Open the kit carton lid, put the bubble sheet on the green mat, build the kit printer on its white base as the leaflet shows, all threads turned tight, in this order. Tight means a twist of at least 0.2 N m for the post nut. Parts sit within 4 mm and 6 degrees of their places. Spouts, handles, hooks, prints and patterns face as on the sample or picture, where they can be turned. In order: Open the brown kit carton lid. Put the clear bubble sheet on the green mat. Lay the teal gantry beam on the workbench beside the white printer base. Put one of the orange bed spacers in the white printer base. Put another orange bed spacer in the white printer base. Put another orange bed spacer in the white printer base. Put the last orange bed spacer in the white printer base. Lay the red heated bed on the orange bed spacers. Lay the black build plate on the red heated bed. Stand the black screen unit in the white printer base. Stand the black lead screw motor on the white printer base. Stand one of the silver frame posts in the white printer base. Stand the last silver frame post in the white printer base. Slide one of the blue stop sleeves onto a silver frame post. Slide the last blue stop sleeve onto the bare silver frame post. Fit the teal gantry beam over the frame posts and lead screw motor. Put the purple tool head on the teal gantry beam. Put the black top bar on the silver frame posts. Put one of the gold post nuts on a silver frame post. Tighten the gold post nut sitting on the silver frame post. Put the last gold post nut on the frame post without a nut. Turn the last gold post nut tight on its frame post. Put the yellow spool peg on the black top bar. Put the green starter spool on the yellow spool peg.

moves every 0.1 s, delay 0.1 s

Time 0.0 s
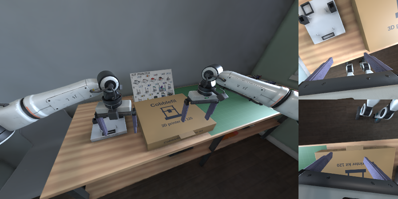C535 R558606346500600500401500490128e604548287 L460606326500600500599500510128e399550284 E494535

hold
R500498500 L500498500
R500493500e500493500 L500493500e500493500
R500489500e500489500 L500490500e500489500
R500492500e500491500 L500492500e500491500
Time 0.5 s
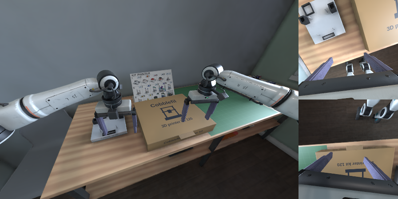C535 R558606346500600500401500490128e604549287 L460606326500600500599500510128e399550284 E494535

hold
hold
R500500500
hold
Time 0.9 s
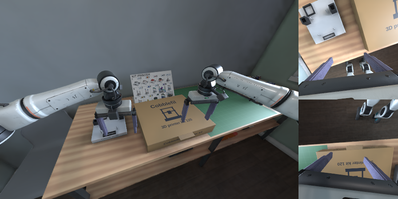C535 R558606346500600500401500490128e604548287 L460607326500600500599500510128e399550284 E494535

hold
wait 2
B500500501
B500500505
B500500511
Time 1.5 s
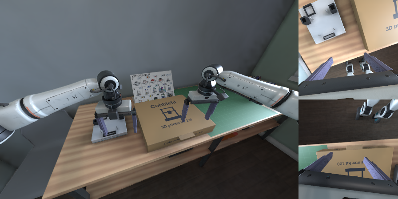C535 R558606346500600500401500490128e604548287 L460606326500600500599500510128e399550284 E494535

B500500518
B500500525
R499500500 L499500500 B500500531
B500500536
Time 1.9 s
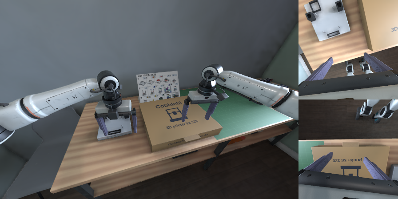C535 R558606346500600500401500490128e605548286 L460606326500600500599500510128e400550285 E494535

R499500500 B500500542
B500500547
B500500552
L499500499 B500500557
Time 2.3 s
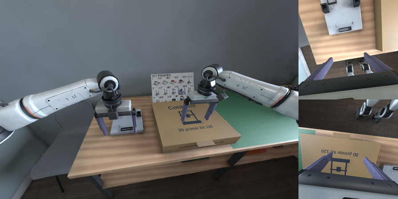C535 R558606346500600500401500490128e604548288 L460606326500600500599500510128e399550284 E494535

R499500501 B500500562
B500500566
B500500570
B500500573
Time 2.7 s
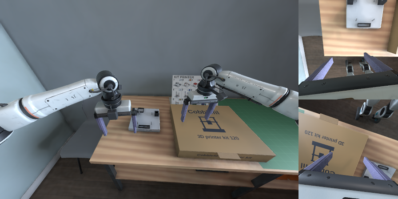C535 R558606347500600500401500490128e606548285 L460606325500600500599500510128e400550286 E494535

B500500575
B500500577
B500500580
B500500582
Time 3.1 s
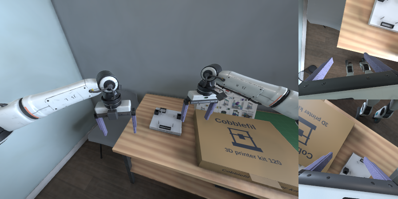C535 R558606347500600500401500490128e603548288 L460606325500600500599500510128e398550283 E494535

B500500582
B500500582
B500500583
B500500583
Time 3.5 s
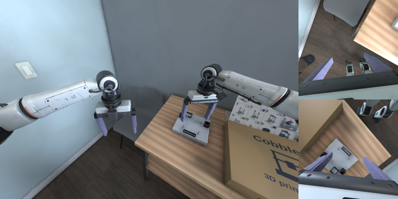C535 R558606347500600500401500490128e603548288 L460606325500600500599500510128e398550283 E494535

B500500581
B500500579
B500500577
B500500575
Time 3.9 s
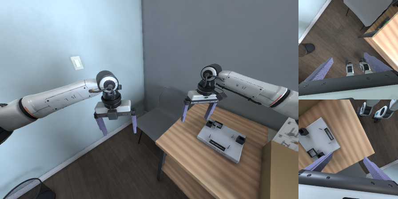C535 R558606347500600500401500490128e606548285 L460606325500600500599500510128e401550286 E494535

B500500572
B500500569
B500500565
B500500561
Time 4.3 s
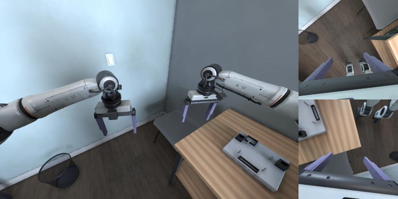C535 R558606347500600500401500490128e605548285 L460606325500600500599500510128e400550286 E494535

B500500557
B500500552
B500500546
R501500499 L501500500 B500500541
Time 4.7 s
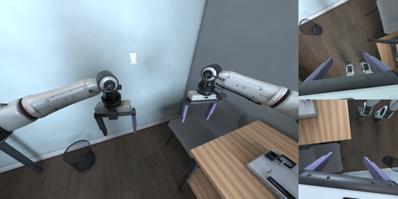C535 R558606347500600500401500490128e605548286 L460606325500600500599500510128e400550285 E494535

B500500535
B500500529
B500500523
B500500517
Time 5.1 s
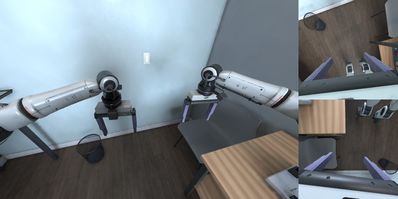C535 R558606347500600500401500490128e604548288 L460606325500600500599500510128e399550283 E494535

R501500500 L501500501 B500500511
hold
B497500501
B492500500
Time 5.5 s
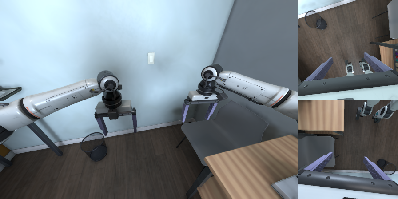C535 R558606346500600500401500490128e604548287 L460606326500600500599500510128e399550283 E494535

B485500501
B479500502
B473500503
B467500503
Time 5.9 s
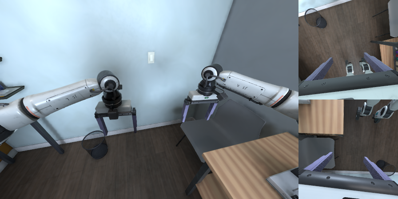C535 R558606346500600500401500490128e604548289 L460606326500600500599500510128e399550285 E494535

B461500504
B456500504
B451500504
B447500505
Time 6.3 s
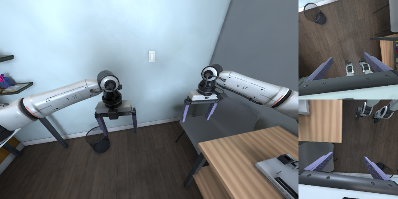C535 R558606346500600500401500490128e604548287 L460606326500600500599500510128e399550283 E494535

B443499506
B439499506
B436500506
B434500506
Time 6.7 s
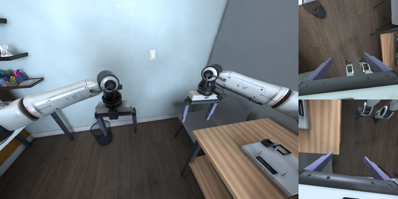C535 R558606346500600500401500490128e604548291 L460606326500600500599500510128e399550287 E494535

B432500506
B430499506
B429499507
B429500507
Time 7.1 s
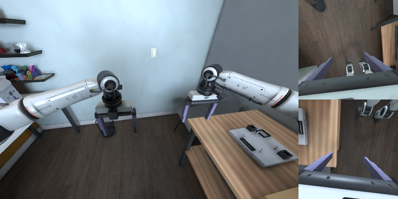C535 R558606347500600500401500490128e604548288 L460606326500600500599500510128e399550284 E494535

B429500506
B429500506
B431499507
B433499507
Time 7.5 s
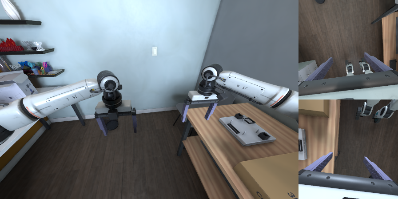C535 R558606347500600500401500490128e604548291 L460606326500600500599500510128e399550288 E494535

B435500506
L500500500 B438500505
B442500505
B445500505
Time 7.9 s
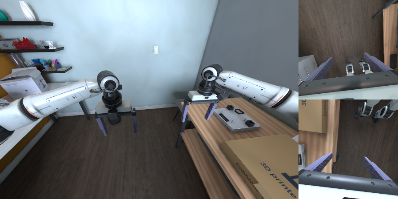C535 R558606347500600500401500490128e604548288 L460606326500600500599500510128e399550284 E494535

B449500505
R500500500 B454499505
B460499504
B465500503
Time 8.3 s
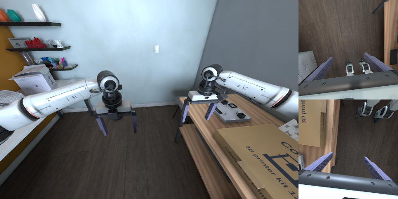C535 R558606347500600500401500490128e604548290 L460606326500600500599500510128e399550286 E494535

B471500502
B477500502
B482500502
B488500501
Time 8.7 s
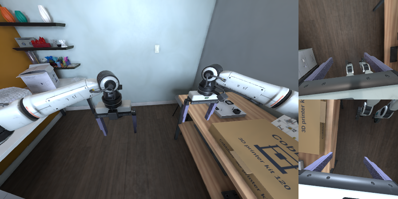C535 R558606347500600500401500490128e604548288 L460606326500600500599500510128e399550284 E494535

hold
hold
hold
hold
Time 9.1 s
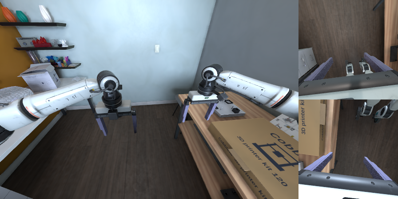C535 R558606346500600500401500490128e604548287 L460606325500600500599500510128e399550283 E494535

hold
hold
hold
E495500
E476500
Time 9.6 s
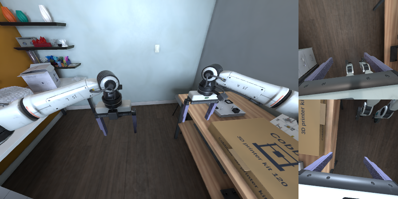C535 R558606347500600500401500489128e604548288 L460606325500600500599500511128e399550283 E494535

E445500
E411500
E384499
E370499
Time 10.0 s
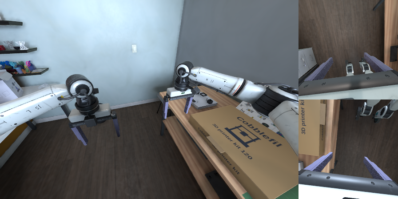C535 R525606359500600500407500465128e585548314 L436606313500600500593500535128e387550257 E479535

E369499
E383500
E410500
E446500
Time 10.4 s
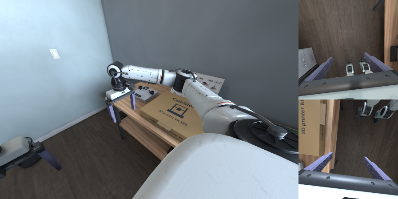C535 R451606355500600500439500421128e525548348 L399606270500600500561500579128e387550197 E447534

hold
hold
hold
hold
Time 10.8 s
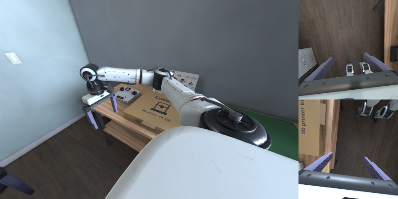C535 R434606349500600500450500413128e509548351 L394606257500600500550500587128e392550183 E440534

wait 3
R501501500500501500500
R503502500499503500500
R505504501498506500500
R508506502497510501500
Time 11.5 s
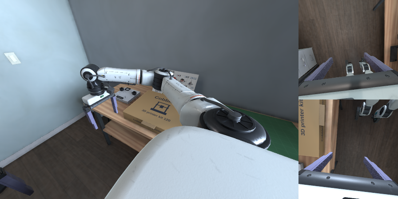C535 R435607349500600499447499415128e509549351 L394606257500600500550500587128e392550182 E440534

R511509503496513501500e513511502
R514510503496516501500e515514502
R517511504496519500500e520512502
R520511506495522500500e523511502
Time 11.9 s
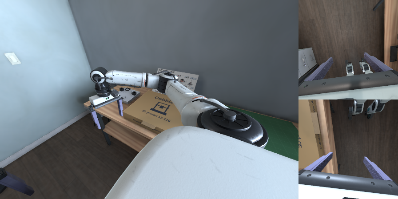C535 R440612350498600494430494429128e515553352 L394607257500600500550500587128e392550182 E440534

R523511507495526500500e527509502
R526511509495529499500e530509501
R529510511495531498500e533508499
R533509512496533498500e535504498
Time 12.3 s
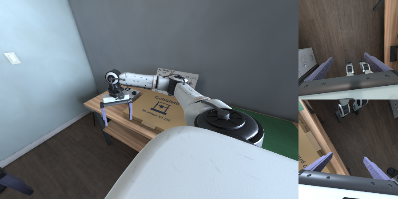C535 R451616353495599488407491464128e527557353 L394606257500600500550500587128e392550182 E440534

R536506513497535497500e537500497
R538503515497536496500e538498495
R539500516499538496500e536492494
R540496517501539495500e538487492
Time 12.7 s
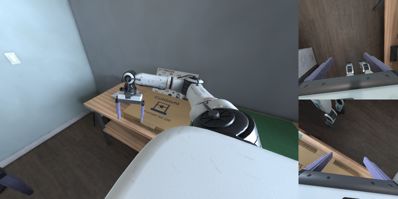C535 R468618360492599487402494518128e544558351 L394606257500600500550500587128e392550182 E440534

R541492516502538495500e535482491
R540488516503538495500e531476490
R537484515505538495500
R533481513507537495500e521469490
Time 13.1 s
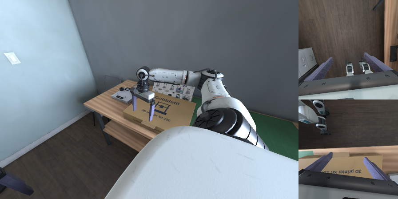C535 R487613368494600498434498575128e563545346 L394606257500600500550500587128e392550182 E440534

R529478511508535495500e515465490
R524477509509532495500e509462491
R519474506510532495500e503458491
R511474502511529497500e498458491
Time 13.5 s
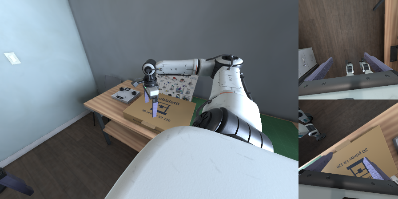C535 R498602371504599512479489597128e567529341 L394606257500600500550500587128e392550182 E440534

R505477498512525498500e491460492
R500480496512522498500e485461493
R495483493511519499500e480464494
R491487489510517499500e476466494
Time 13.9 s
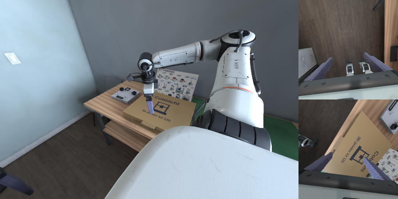C535 R498593370514595527512471595128e561512338 L394606257500600500550500587128e392550182 E440534

R489491486510515500500e473471495
R487495484509512500500e472476496
R486498483507510501500e472479496
R486502481506508501500
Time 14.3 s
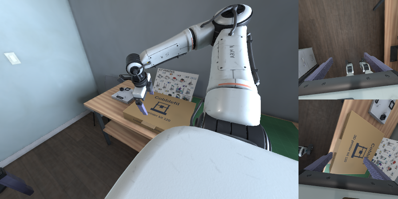C535 R494591364520591537528459587128e551502337 L394606257500600500550500587128e392550183 E440534

R488504481506507501500
R489505481505506501500
R490506483503504501500
R492506484502503501500
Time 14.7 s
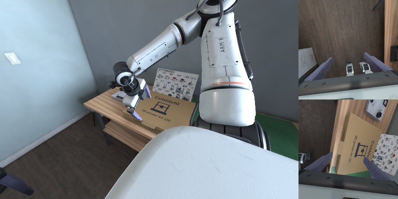C535 R488593355523588542537452580128e538495335 L394607257500600500550500587128e392550182 E440534

R495506486502503501500
R496505489502502501500
R497504492501501501500
R498502495
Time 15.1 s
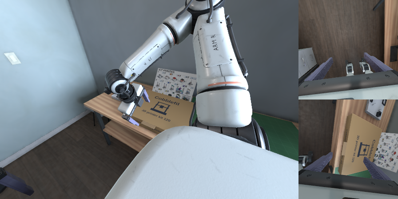C535 R486595349524586545540450576128e529493334 L394607257500600500550500587128e392550182 E440534

R499501498
hold
hold
R500503500500500500460e501506505
R501507500500500500460e501510508
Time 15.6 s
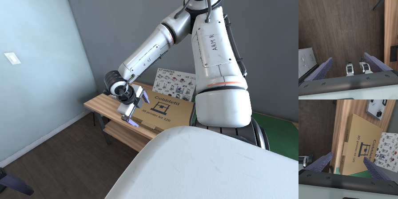C535 R485595349523587544541450576128e529493334 L394607257500600500550500587128e392550182 E440534

R501512500500500500460e499514511
R500516501e498518514
R500519501500500500460e497520515
R501520501500501500460e494515511
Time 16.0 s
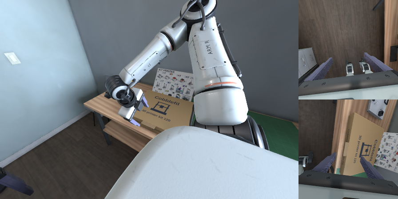C535 R486601349524587544541450576079e528501340 L394606257500600500550500587128e392550182 E440534

R501520500500500500460
R500520500500500500460
R500520500500500500469
R500520501
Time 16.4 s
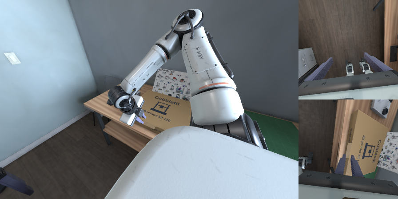C535 R486609349524586544541450576011e524504342 L394606257500600500550500587128e392550182 E440534

R500520500
R501520500
R501521501
R501523502
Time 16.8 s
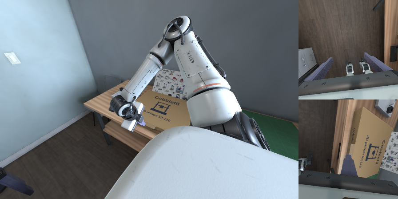C535 R486620349524586544541449576000e517510344 L394606257500600500550500587128e392550182 E440534

R502525504
R505527508
R507528512
R508528515
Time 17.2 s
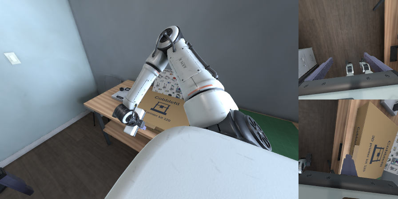C535 R487630351524586544541449576000e514515346 L394606257500600500550500587128e392550182 E440534

R508526516
R508524515
R507517513
R506507510
